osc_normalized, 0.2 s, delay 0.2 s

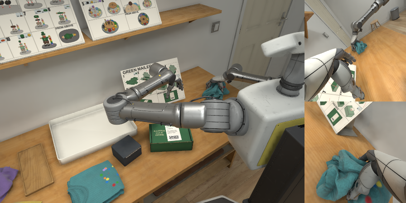R 748 -195 841, 0 0 -100, 75 66 0, 91, tips 9 -5 133, 25 103 137, 6 101 135, -11 100 131. L 593 183 1017, 4 -8 -100, -47 88 -9, 99, tips 9 6 134, 25 -109 135, 6 -109 136, -11 -109 131. Base. Camera -381 579 1780, 76 -20 -62, -26 -96 -2

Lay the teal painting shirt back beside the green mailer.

[0.000, 0.000, 0.000, 0.000, 0.000, 0.000, -0.58, 0.003, 0.018, 0.001, 0.000, 0.000, 0.000, 0.000, -0.021, 0.000, 0.000, -0.020, 0.000, 0.000, 0.000, 0.000, 0.000, 0.000, 0.000, -0.91, 0.000, 0.000, 0.000, 0.000, 0.000, 0.000, 0.000, 0.000, 0.000, 0.000, 0.000, 0.000, 0.000, 0.000, 0.000]
